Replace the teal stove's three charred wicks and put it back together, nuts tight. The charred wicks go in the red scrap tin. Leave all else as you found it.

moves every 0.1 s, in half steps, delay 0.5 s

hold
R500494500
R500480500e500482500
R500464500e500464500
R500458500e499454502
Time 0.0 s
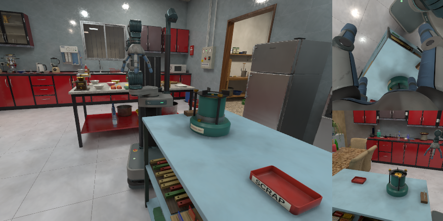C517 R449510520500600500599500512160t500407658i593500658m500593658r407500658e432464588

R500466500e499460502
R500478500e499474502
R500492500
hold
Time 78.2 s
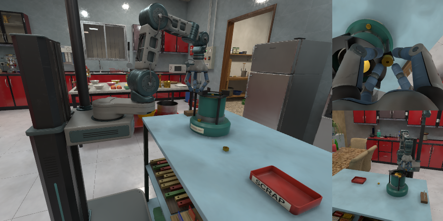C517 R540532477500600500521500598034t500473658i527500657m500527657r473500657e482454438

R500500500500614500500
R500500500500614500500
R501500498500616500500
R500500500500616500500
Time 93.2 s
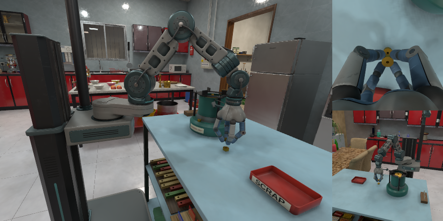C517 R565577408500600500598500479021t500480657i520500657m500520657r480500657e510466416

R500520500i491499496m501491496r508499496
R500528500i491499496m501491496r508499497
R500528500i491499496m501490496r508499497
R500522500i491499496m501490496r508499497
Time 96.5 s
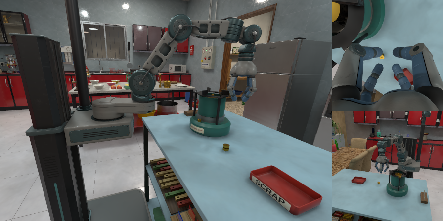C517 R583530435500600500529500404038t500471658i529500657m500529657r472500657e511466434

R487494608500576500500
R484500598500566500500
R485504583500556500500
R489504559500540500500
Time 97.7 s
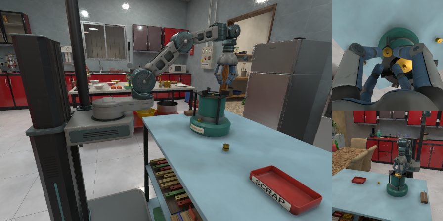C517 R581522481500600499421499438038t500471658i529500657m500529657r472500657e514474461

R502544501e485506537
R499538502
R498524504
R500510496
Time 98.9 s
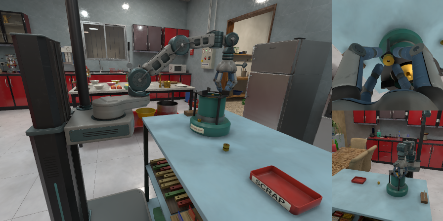C517 R581532482500600500422500438036t500472658i528500657m500528657r473500657e512476469

R500500500t500501500i495500500m500500499r502500500
Rt500506497i494500497m500493496r506500497
Rt500514493i481500490m500479489r519500490
Rt500518490i475500485m500473485r525500485
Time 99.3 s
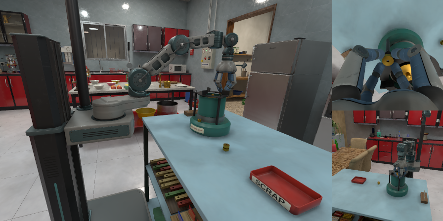C517 R581532481500600500422500438024t500479658i523500657m500522658r478500657e511476469

Ri476500486m500474486r524500486
Rr523500487
Rr523500487
hold
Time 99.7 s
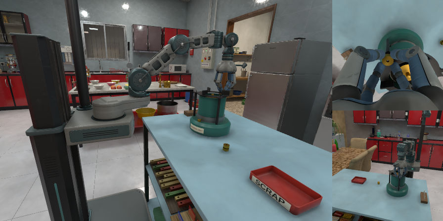C517 R581532481500600500422500438022t500480658i521500657m500521657r480500657e511476469

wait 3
R500496500
hold
hold
R498496499501486498500
R498496499500466500500i476500486m500474485r524500486
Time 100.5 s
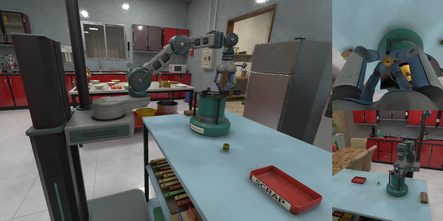C517 R581533481500600500422500438020t500481657i520500657m500520657r481500657e512476469

R498496499500438500500
R499496497500416500500t500518491i474500485m500472484r525500485
R498496499501400498500t500517491i476500486m500474485r524500486e495508498
R499496497500390500500t500519490i472500483m500470482r527500483
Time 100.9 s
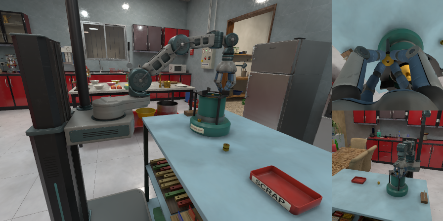C517 R581533481500600500424500435020t500481657i520500657m500520657r480500657e511477470

R499496497500384500500t500521488i469500480m500468479r530500480
R499496497500384500500t500522487i468500479m500466478r531500479
R498496499500386500500
R498496499500386500500
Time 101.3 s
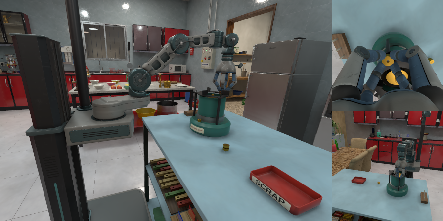C517 R581533481500600500469500405019t500481657i520500657m500520657r481500656e510476468

R498498499500386500500
R498498499500386500500
R498498499502386501500
R498498499502386501500
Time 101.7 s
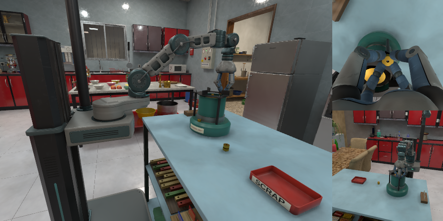C517 R581532481500600500549500413019t500481657i519500656m500520657r481500656e512476465

R498498499502384501500
R498498499502384501500
R498498499502386501500
R498498499500386500500
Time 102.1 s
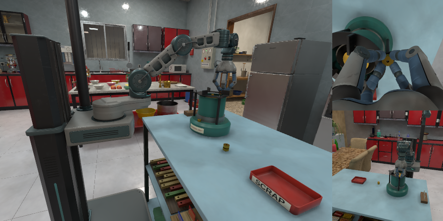C517 R581532481500600499597500477019t500481657i519500656m500519657r481500656e515477461

R498498499500386500500
R498498499500386500500
R498498499500386500500
R498498499500384500500
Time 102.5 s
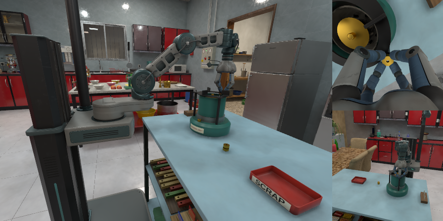C517 R581532481500600500583500556019t500481657i519500656m500519657r481500656e517476456

R498498499500384500500
R498498499500384500500
R498498499500384500500
R498498499500386500500
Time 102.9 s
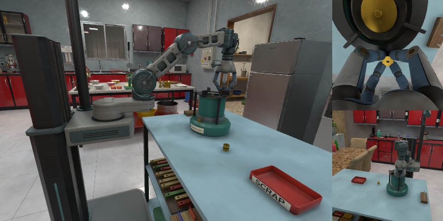C517 R581532481500600500515500599019t500482657i519500656m500519657r481500656e518476454

R498498499500394500500
R498498499498406499500t500517491i475501485m500474485r525501486
R498498499498432499500t500506498i491500496m500491496r509500496
R498498499500458500500t500499500i501500500m500501500r499500500
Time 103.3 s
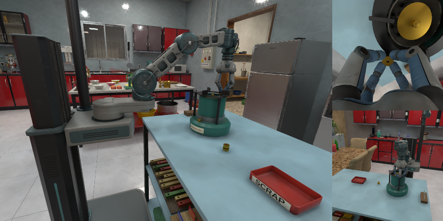C517 R581532481500600500437500578019t500481657i519500656m500519657r481500656e518476453

R498498499500492500500t500497500i503500500m500503500r497500500
R498500499499526502500t500496499i505500499m500505499r495500499
R500500500499560502500t500495500i506500500m500506500r494500500
R499498502500584500500t500495500m500504500r494500500e504498500
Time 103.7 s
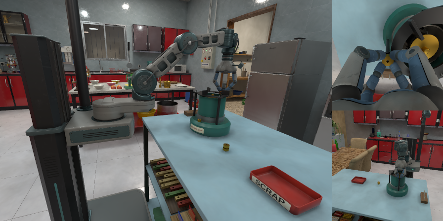C517 R581532481500600500403500523020t500481657i519500657m500520657r481500657e519476453

R500498500500602500500i502500501r498500501
R502500496500610500500i501500501
R498502499500614500500
R497502501500616500500
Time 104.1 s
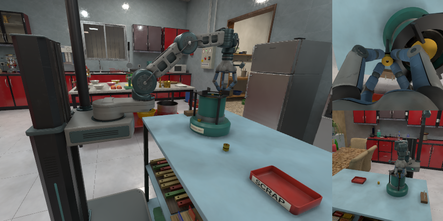C517 R581532481499600500407500536029t500476657i524500656m500524657r475500656e518476454

R500502500500616500500
R500502500500616500500
R500500500500616500500
R498500499500616500500
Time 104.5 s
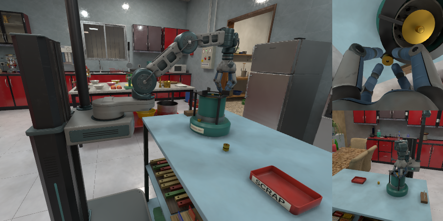C517 R581532481500600500457500590035t500473657i527500657m500526657r473500657e519476454

R498500499500616500500
R499500502500614500500e496498505
R500500500500614500500
R499500497500616500500
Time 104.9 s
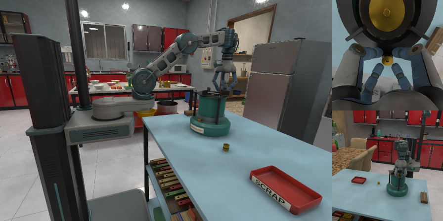C517 R581532481500600500538500592035t500473657i527500658m500526657r473500657e519476454

R500500500500616500500
R499500502500614500500
R500500500500614500500
R500498500500614500500
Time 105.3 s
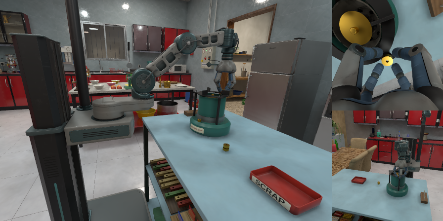C517 R581532481500600500594500535035t500473657i527500658m500526657r473500657e518476456

R500498500500614500500
R503498499498614499500
R502498501498614499500
R501496503498614499500
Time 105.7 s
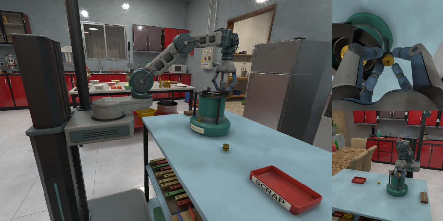C517 R581532481500600500589500454035t500473657i527500658m500526657r473500657e515476460

R502494501499610497500
R504496500501606498500
R501500503500600500500
R499504502500592500500t500503500i496500500m500498500r503500500
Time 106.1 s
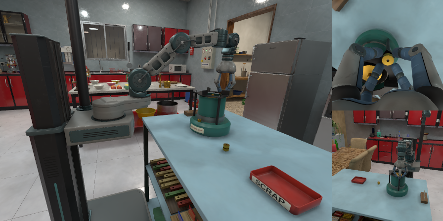C517 R581533481499600500526500403035t500473657i527500658m500526657r473500657e511475465

R497502497498572499500t500504500i495500500m500496500r505500500
R498502499498548499500i495500500r505500500
R500502500500524500500t500504501i495500500m500496501r505500500
R500502500500510500500t500504501i495500500m500496501r505500500
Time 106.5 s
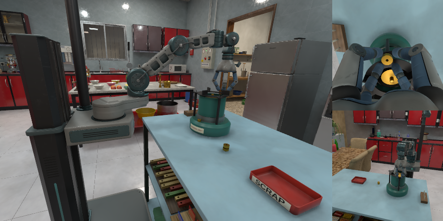C517 R581532482500600501451500413035t500473657i527500658m500526657r473500657e511478470

Rt500505500i495500500m500496500r501500500
Rt500506500i499500500m500494500r499500500
Rt500508496i488500494m500489495r511500495
R498500499499492502500t500516491i476500486m500477487r525500486
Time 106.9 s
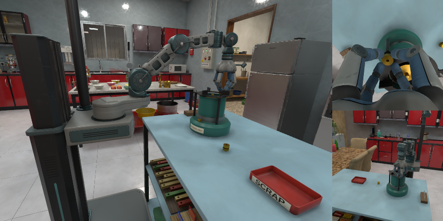C517 R581532481500600500422500438027t500477657i522500658m500523657r478500658e511476469

R500500500499480502500t500522486i466500478m500468478r534500479
R501498498500460500500i468500479m500470480r531500480
R501498498500432500500t500520488i469500480m500471481r530500481e497508503
R500498500502410501500t500519489i470500481r529500482
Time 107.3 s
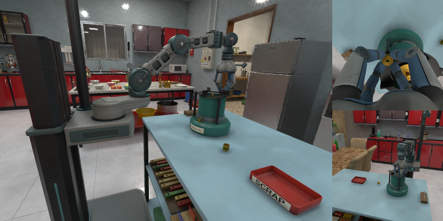C517 R581532481501600500421500439021t500480659i520500658m500520658r479500658e511476469

R500498500500394500500e496506498
R500498500500388500500
R500498500500386500500m500472482
R500498500500384500500
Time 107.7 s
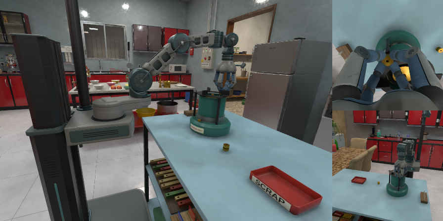C517 R581532481500600500442500419018t500481657i519500657m500519657r481500657e511475468

R500498500501384498500t500519490i471500482e511504476
R500498500501386498500
R498498499502386501500
R498498499502386501500
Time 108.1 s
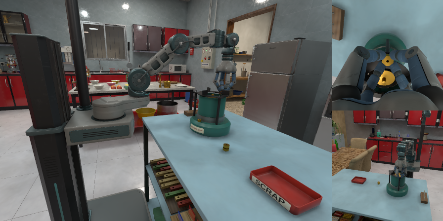C517 R581532481500600500516500401018t500481657i519500657m500519657r481500657e511476467

R498498499502386501500
R498498499502386501500
R498498499502384501500
R498498499500384500500
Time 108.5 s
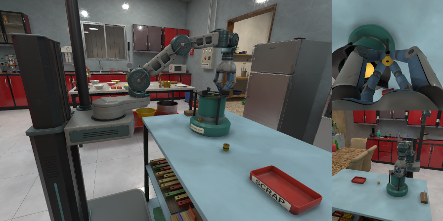C517 R581532481500600499583500445019t500481657i519500657m500519657r481500657e514477462

R498498499500386500500
R498498499502386501500
R498498499502384501500
R498498499500384500500
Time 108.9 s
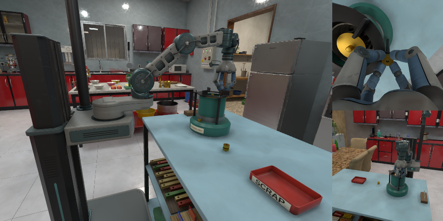C517 R581532481500600500597500524019t500481657i519500657m500519657r481500657e517476457

R498498499500384500500
R498498499500386500500
R498498499500386500500
R498498499498384499500
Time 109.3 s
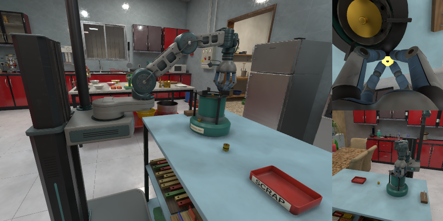C517 R581532481500600500548500588019t500481657i519500657m500519657r481500657e518476454

R498498499500384500500
R498500499500388500500
R498498499500396500500
R501498498500412500500t500511494i481500490m500482490r518500490
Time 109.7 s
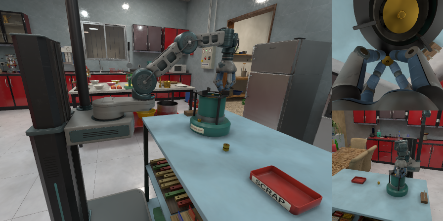C517 R581532481500600500468500595019t500481657i519500657m500519657r481500657e518476454

R500500500500438500500t500502499i497500499m500497499r503500499
R500500500500468500500t500498500i502500500m500502500r498500500
R501500498500502500500t500497500i504500500m500504500r496500500
R500500500500536500500t500494500i507500500m500506500r494500500
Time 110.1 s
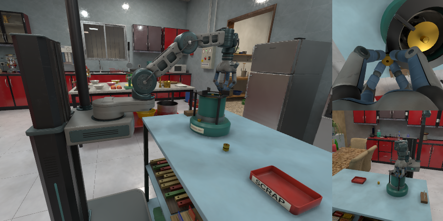C517 R581532481500600500410500544019t500481657i519500657m500519657r481500657e519476453

R500500500500568500500t500494500m500507500r494500500
R500500500500590500500t500496500i504500500m500504500r496500500
R500500500498604499500
R500500500498612499500
